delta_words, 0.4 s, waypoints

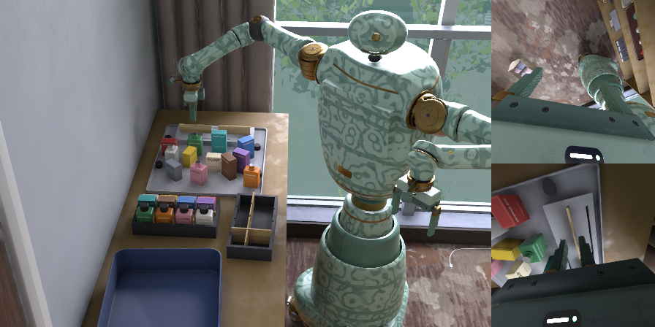R -200 1248 2116, 0 100 0, 7 0 100, 22. L 456 1135 1361, 0 100 0, -65 0 76, 110. Base. Camera 1352, 0 57 82, 100 0 0

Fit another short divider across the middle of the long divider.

R left 1 down 54 away 1 L right 0 B500500500
